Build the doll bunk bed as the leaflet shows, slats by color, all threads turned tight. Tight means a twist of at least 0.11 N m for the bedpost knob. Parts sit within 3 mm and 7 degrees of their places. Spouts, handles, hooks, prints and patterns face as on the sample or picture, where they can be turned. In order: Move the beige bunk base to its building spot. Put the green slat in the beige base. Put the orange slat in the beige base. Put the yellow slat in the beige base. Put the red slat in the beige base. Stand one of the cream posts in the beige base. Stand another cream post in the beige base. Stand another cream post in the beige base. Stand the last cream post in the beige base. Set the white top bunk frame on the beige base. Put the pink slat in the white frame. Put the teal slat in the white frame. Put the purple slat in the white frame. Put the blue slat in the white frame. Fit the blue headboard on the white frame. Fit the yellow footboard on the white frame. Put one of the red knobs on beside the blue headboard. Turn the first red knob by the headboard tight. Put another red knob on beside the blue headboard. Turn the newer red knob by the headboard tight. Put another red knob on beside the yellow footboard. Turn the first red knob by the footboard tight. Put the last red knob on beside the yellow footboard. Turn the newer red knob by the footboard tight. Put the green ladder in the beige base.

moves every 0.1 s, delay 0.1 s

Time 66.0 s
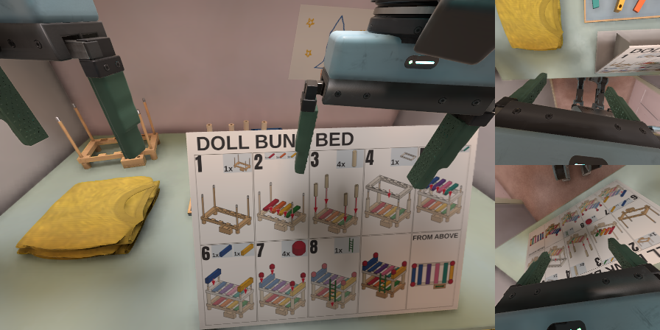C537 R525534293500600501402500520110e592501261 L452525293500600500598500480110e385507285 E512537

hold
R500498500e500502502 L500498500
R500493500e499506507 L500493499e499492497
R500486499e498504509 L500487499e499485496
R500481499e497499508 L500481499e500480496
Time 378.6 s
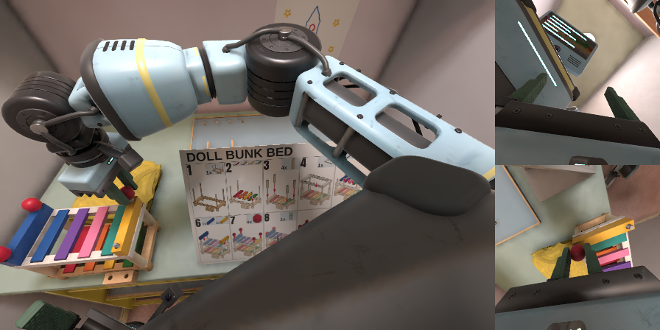C549 R431591307499600501492501400026e506531322 L459556248518402509407486534110e454620166 E470550

R500504500500500500500
R500504500
R500505500
R500505500e500500500
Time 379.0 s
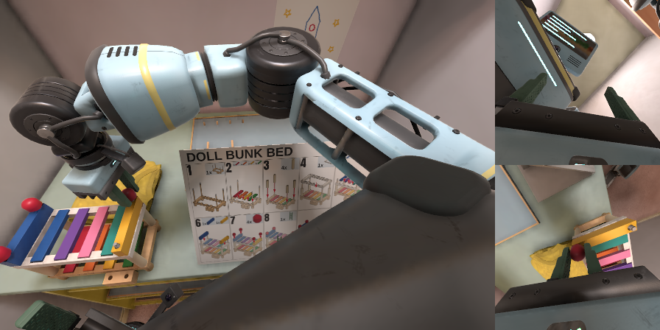C549 R431593307499600501492501400026e506532322 L459556248518402509407486534110e454620166 E470550

R500504500e498498499
R500500500e500501500
hold
hold
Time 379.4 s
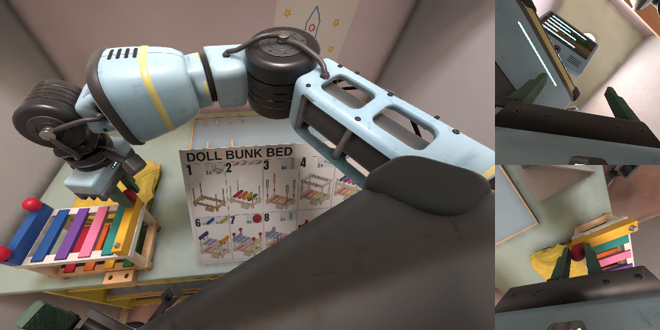C549 R431593307499600501492501400026e506532322 L459556248518402509407486534110e454620166 E470550

hold
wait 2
R500500500500515500500
R500501500500532500500
R500501500500544500500
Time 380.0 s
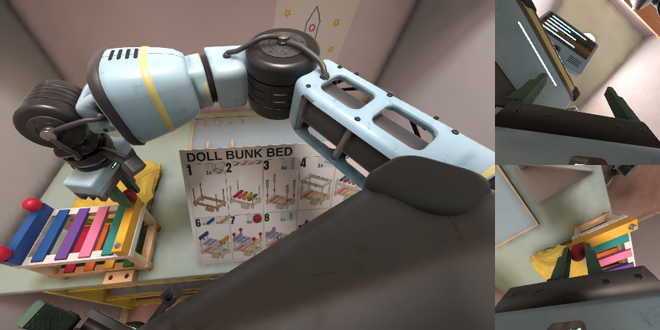C549 R431593307499600501477501403026e506532322 L459556248518402509407486534110e454620166 E470550

R500501500500550500500
R500501500500553500500
R500501500500554500500
R500501501500554500500e500494499
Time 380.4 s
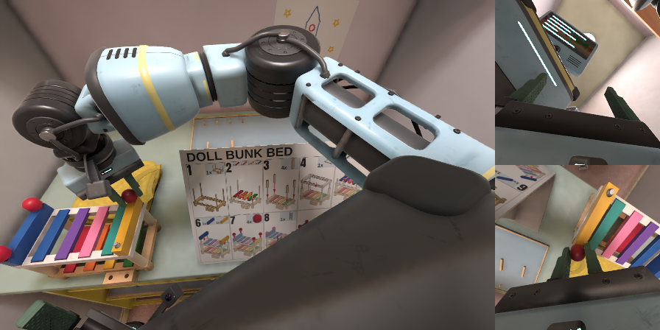C549 R430593307499600501417500444026e506531322 L459556248518402509407486534110e454620166 E470550

R500501501500554500500
R500501501500554500500
R501501501500554500500
R501501501500554500500
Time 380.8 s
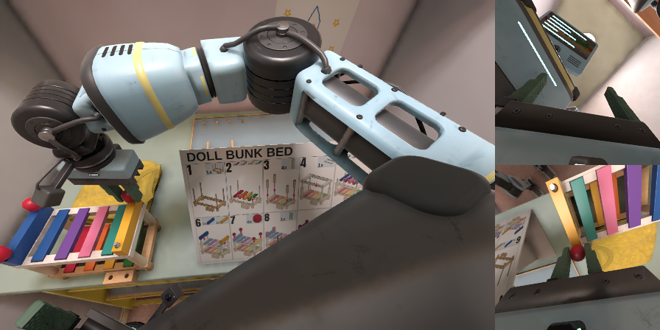C549 R430593307499600501402499520026e506528321 L459556248518402509407486534110e454620166 E470550

R501501501500554500500e499492498
R501501500500554500500
R501501500500554500500
R501501500500554500500
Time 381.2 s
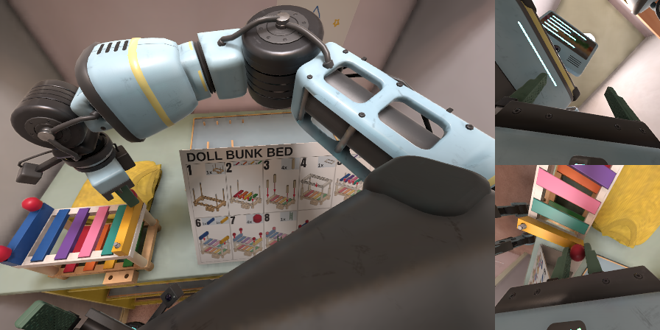C549 R430593307499600501446499584026e506525320 L459556248518402509407486534110e454620166 E470550

R501501500500554500500
R501501500500554500500
R501501500500554500500
R501501499500554500500e497491496
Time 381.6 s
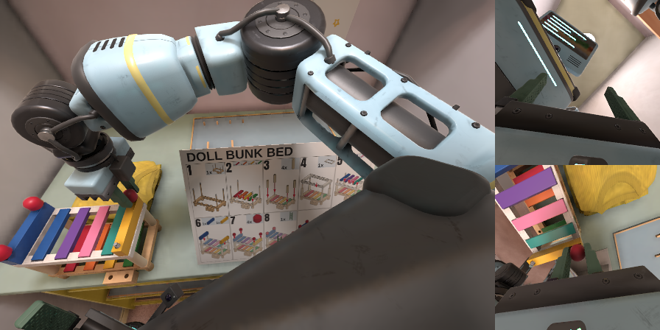C549 R430593308499600501523499597026e505523319 L459556248518402509407486534110e454620166 E470550

R501501499500554500500
R500501499500554500500
R500501499499554500500
R500501499499554500500
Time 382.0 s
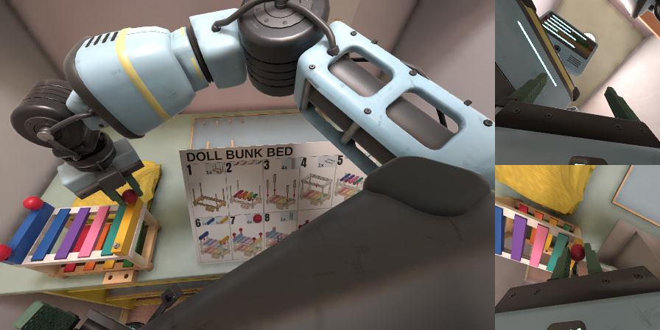C549 R431593308499600501586500551026e505519318 L459556248518402509407486534110e454620166 E470550

R500501499500553500500
R499501498500553500500e496489493
R499502498500554500500
R499502498500554500500
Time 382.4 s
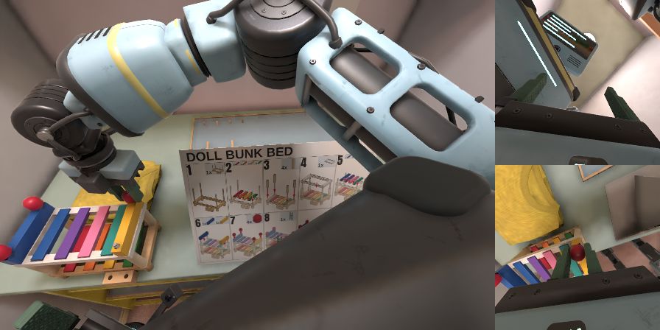C549 R431593308499600501596501474026e504515315 L459556248518402509407486534110e454620166 E470550

R499502499499552500500
R499502499499545500500
R499502499500535500500
R498502499500520500500
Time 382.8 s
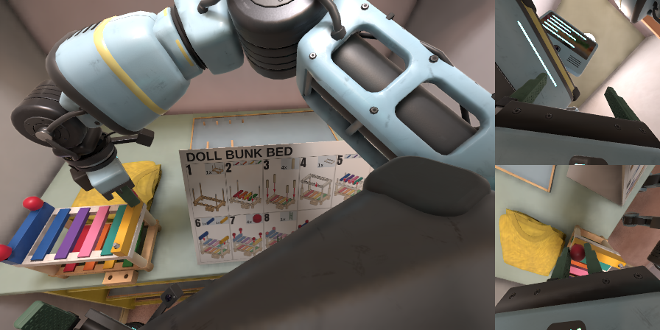C549 R431593308500600501556501417026e503511313 L459556248518402509407486534110e454620166 E470550

hold
hold
R499500500500500500500
hold
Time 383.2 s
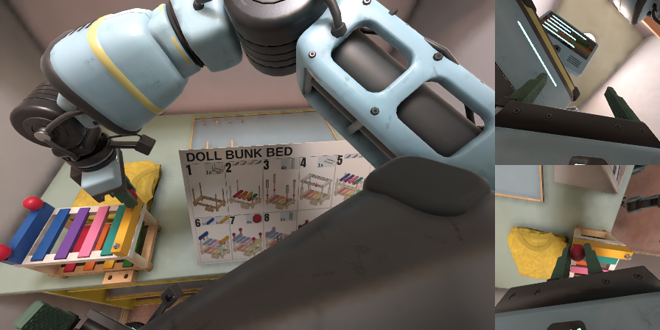C549 R431593307500600501546501411026e503511312 L459556248518402509407486534110e454620166 E470550

hold
hold
R500500500500500500500
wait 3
R500500500500500500510
R500500500500500500509
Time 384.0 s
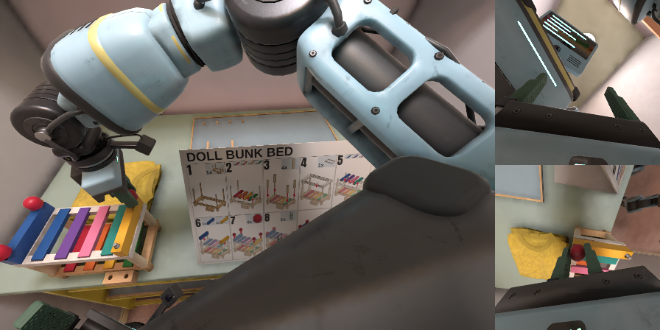C549 R431593307500600501545501411028e503511313 L459556248518402509407486534110e454620166 E470550

hold
hold
hold
R499501500500489500500
R499501499500472500500
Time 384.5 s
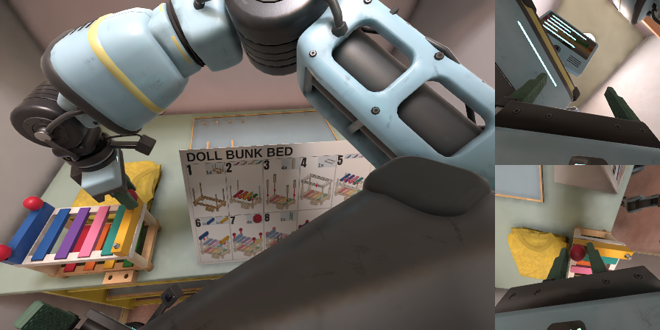C549 R431593307500600501551501414035e503511313 L459556248518402509407486534110e454620166 E470550

R499501499500457501500
R499500500499448501500
R500500500500443500500
R500500500500442500500
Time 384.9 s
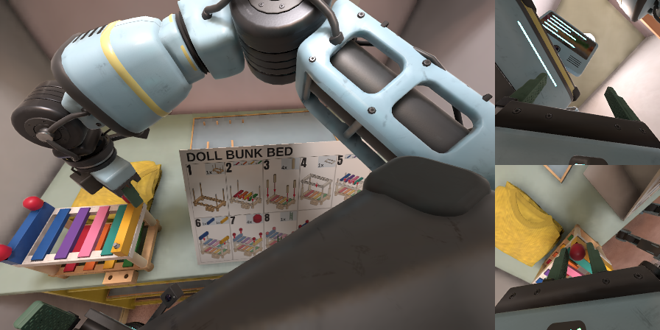C549 R431593307499600501595501469035e504516316 L459556248518402509407486534110e454620166 E470550

R500500500500442500500
R500500500500442500500
R500500500500441500500
R500500500500441500500e501507503
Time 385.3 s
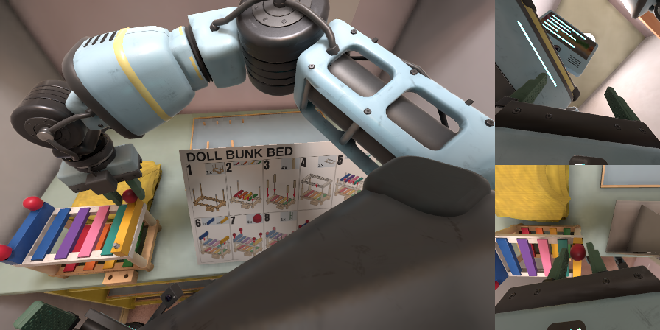C549 R431593307500600501585500553035e505521318 L459556248518402509407486534110e454620166 E470550

R500500500500442500500
R500500500500442500500
R500500500500442500500
R500500500500441500500
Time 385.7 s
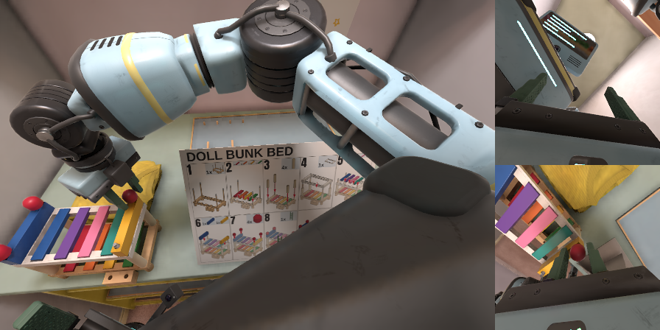C549 R431593307500600501515499599035e505524319 L459556248518402509407486534110e454620166 E470550

R500500500500441500500e501506502
R500500500500442500500
R499500500500442500500
R500501500500442500500
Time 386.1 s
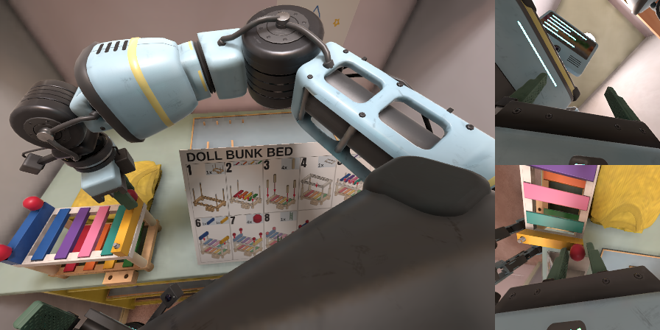C549 R431593307500600501434499575035e505527320 L459556248518402509407486534110e454620166 E470550

R500500501500442500500e502505502
R500500500499441500500
R500500500500447500500
R500500500500457500500
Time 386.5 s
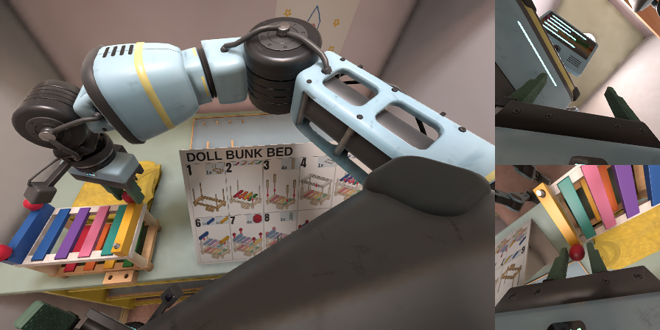C549 R431593307499600501400499502035e506530321 L459556248518402509407486534110e454620166 E470550

R500500500500470500500
R500500500500482500465
R500500500500491500500
hold
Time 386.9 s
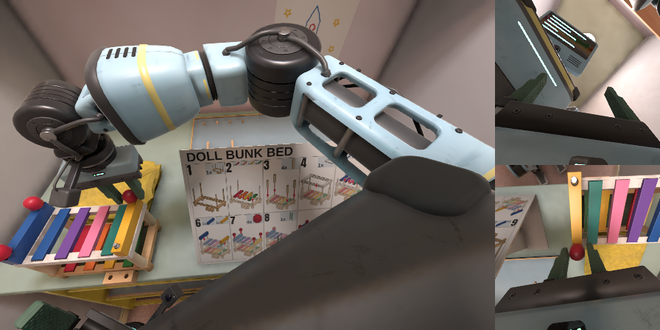C549 R431593307499600501405500470027e506531322 L459556248518402509407486534110e454620166 E470550

hold
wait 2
R500500500500516500500e499495499
R500501500500533500500
R500501500500544500500
